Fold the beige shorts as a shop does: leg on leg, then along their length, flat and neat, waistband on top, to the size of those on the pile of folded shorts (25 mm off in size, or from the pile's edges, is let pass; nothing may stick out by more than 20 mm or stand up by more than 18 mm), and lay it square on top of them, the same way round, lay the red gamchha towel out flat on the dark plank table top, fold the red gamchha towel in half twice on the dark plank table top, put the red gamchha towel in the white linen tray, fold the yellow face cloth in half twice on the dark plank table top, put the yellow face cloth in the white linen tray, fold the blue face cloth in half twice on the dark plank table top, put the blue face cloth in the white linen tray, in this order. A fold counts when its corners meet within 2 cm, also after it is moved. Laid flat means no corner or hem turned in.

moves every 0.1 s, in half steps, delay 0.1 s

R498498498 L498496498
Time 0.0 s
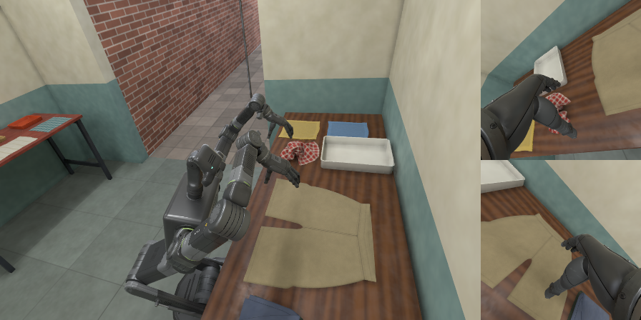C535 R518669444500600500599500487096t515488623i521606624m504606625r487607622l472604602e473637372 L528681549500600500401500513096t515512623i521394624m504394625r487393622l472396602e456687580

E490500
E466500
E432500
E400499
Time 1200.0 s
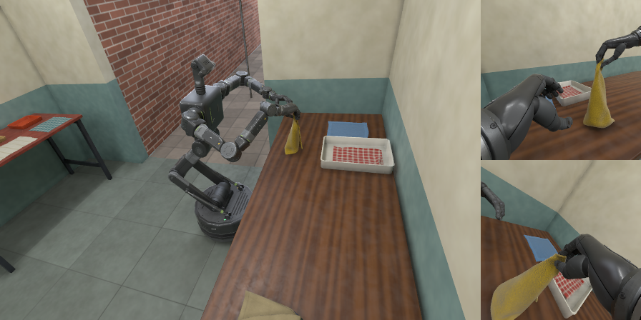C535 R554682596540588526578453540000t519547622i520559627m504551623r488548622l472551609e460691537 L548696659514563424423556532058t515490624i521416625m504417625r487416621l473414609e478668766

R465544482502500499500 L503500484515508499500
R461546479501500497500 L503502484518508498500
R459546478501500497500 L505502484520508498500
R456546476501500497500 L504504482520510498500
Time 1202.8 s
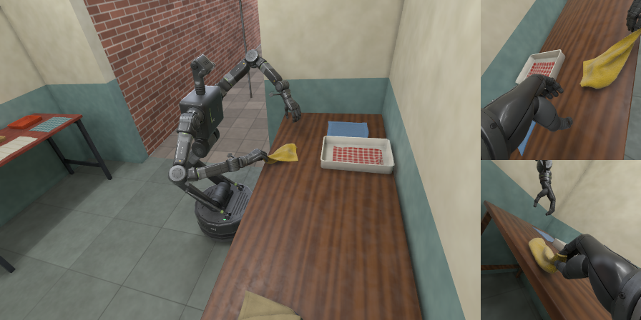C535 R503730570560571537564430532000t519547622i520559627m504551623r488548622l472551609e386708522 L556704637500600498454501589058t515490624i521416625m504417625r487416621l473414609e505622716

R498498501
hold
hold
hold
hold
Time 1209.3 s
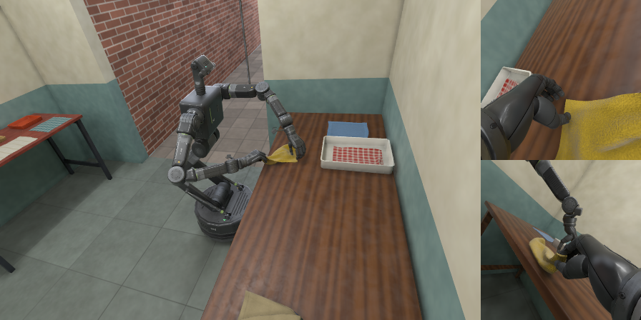C535 R502731569560571537563429532000t519547622i520559627m504551623r488548622l472551609e385709523 L552736577499600502450498587038t515480624i521427625m504426625r487425622l473423609e516662668

L496510501503500503500
L497510503
L499510503
L499510503
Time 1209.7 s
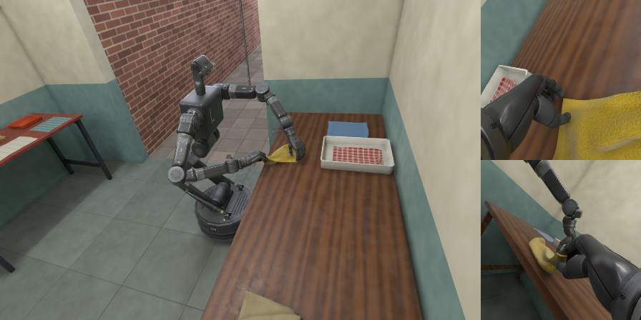C535 R502731569560571537563429532000t519547622i520559627m504551623r488548622l472551609e385709523 L552738576497600504450495587038t515480624i521427625m504426625r487425622l473423609e515664666

L499510503
L499510503
L499510503
L499510503e497500491
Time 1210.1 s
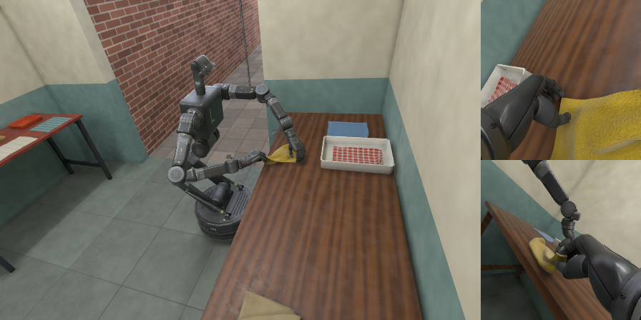C535 R502731569560571537563429532000t519547622i520559627m504551623r488548622l472551609e385709523 L552740576497600504450495587038t515480624i521427625m504426625r487425622l473423609e515666666

L499508503e497502492
L499498503e500502500
L499498503
hold
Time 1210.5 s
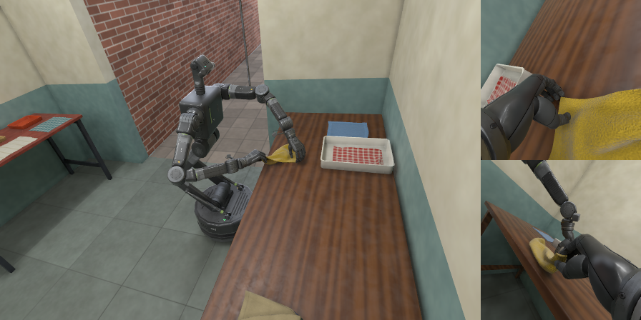C535 R502731569560571537563429532000t519547622i520559627m504551623r488548622l472551609e385710523 L551741577497600504450495586038t515480624i521427625m504426625r487425622l473423609e515666665

L501498502500500500500
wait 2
Li500501500m500501500r500501500l499501500
L499500503t500497500i500502500r500506500l499506500
Lt500492499i500504499m500502499r500507500l500506500
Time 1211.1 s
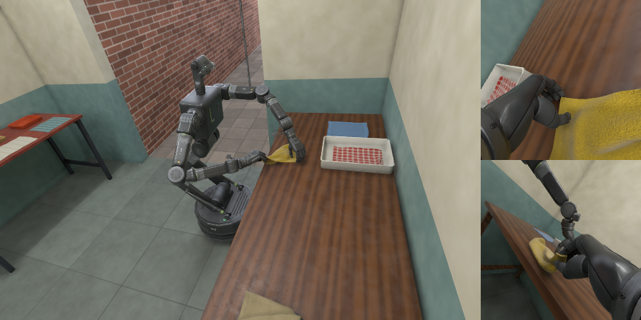C535 R502731569560571537563429532000t519547622i520559627m504551623r488548622l472551609e385709523 L552741576497600504450495586038t515480624i521427625m504427625r487425622l473424609e515666665

Lt501489498i500505499m500503499l500505500
L499500503r500503500l500503500
Lt500493499i500504500m500503500r500502500
L498500501t500497500i500502500r500502500l500502500
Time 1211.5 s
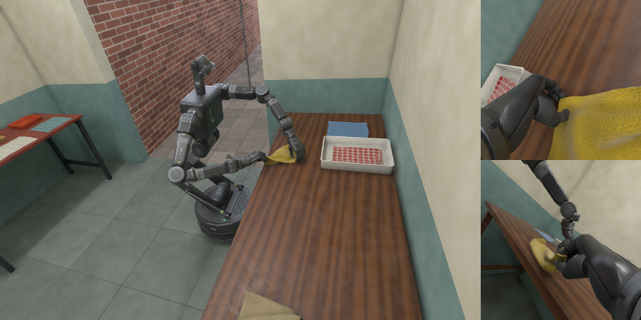C535 R502731569560571537563429532000t519547622i520559627m504551623r488548622l472551609e385709523 L552741577497600504450495586025t516471623i521432624m504430624r487432622l472430609e515666665

Lt500500501r500503500l500502500
Lm500501500r500503500l500503500
L499500503t500502501l500503500
Lm500501500r500502500
Li500499501r501500500l500501500
Lt500503501r500498500l500498500
Lt500504501m500500501r500495500l500496500
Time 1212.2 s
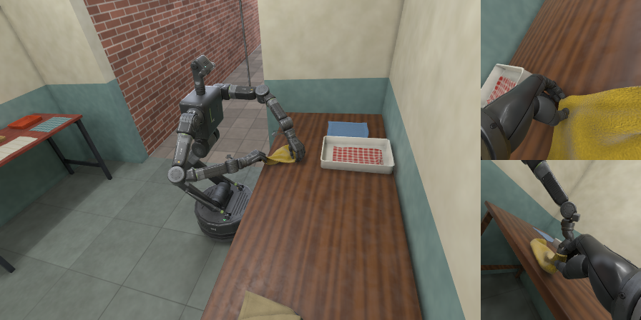C535 R502731569560571537563429532000t519547622i520559627m504551623r488548622l472551609e385709523 L552741576497600504450495586022t515470624i521433625m504432625r488437622l472435609e515666665

L499502503t500502501i500501500r500497500l500497500
Lt500499500r500502500l500502500
Lt500494498i500504499m500501499r500505500l500504500
L499500503t501487497i500507499m500503499l500504500
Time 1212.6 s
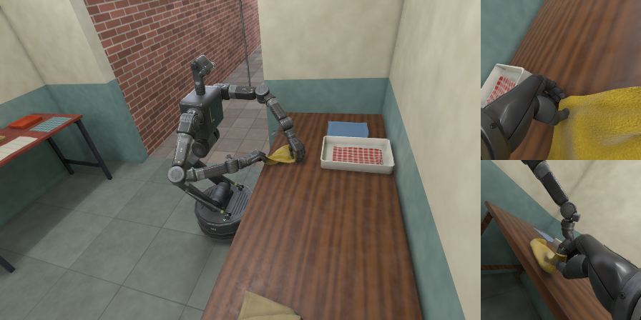C535 R502731569560571537563429532000t519547622i520559627m504551623r488548622l472551609e385709523 L552741576497600504450495586022t515471624i521434625m504432625r488435622l472433609e515667665

Lt501482494i500509497m500505498
Lt502476491i500512496m500507498
L499500503t502480491i500511496m500507498r500502500l500502500
Lt502481491i499512496
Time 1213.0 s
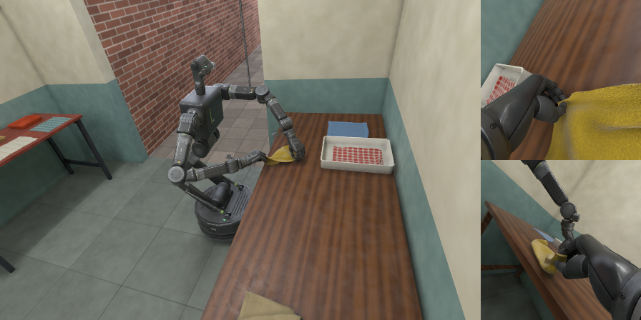C535 R502731569560571537563429532000t519547622i520559627m504551623r488548622l472551609e385710523 L552742576497600504450495586003t516457620i521440624m504437624r488438621l473436609e515667665

L499498503m500506499r500502500l500502500
Lt502484493i499512496r500502500l500502500
L499500503t502487495i500511497m501504499r500502500l500502500
Lt501490497i500509498r500502500l500502500
L499502503t500494498i500508498m500503499r500502500l500502500
Lt500498500i499506499m500502500r500502500
Lt500499500i499505499l500501500
Ll500501500
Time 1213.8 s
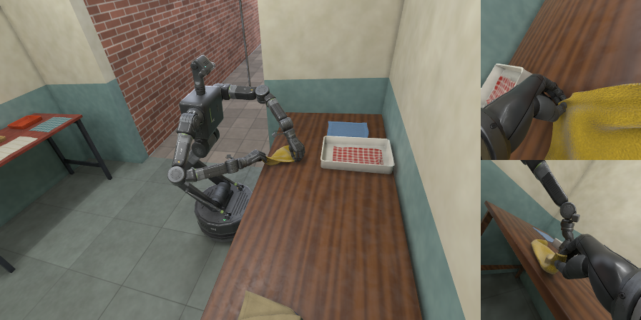C535 R502731569560571537563429532000t519547622i520559627m504551623r488548622l472551609e385709523 L552742576497600504450495586003t516457622i521440625m504438625r488443622l473441609e515667665

Lt500497499i500505498m500503499r500501500l500501500
L499500504t501491496i500509497m500504498
Lt501486494i500511496m500506498
L499500503t503477489i499517494m500508497
Lt503475487i499518493m500509497
hold
L499502503t503474486i499519492m501509496r500501500l500501500
Ll500502500
Lr500501500
L497500503r500501500
Lm500510496
hold
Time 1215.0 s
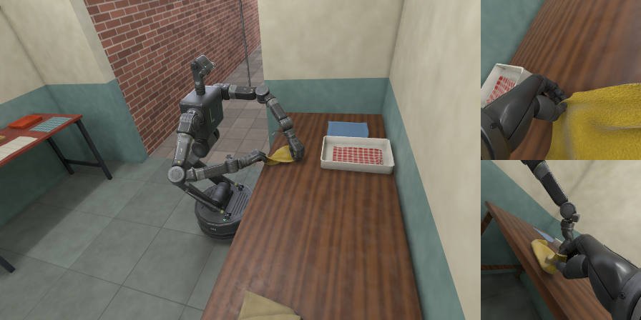C535 R502731569560571537563429532000t519547622i520559627m504551623r488548622l472551609e385709523 L552742576497600504450495586001t517456622i523440625m504440625r488446622l473444609e515667665

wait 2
Lt503473486
Re497510509 Li497520492
Re495520516
Re496524518 L499498503r500501500
R501496502 L501490504l500501500
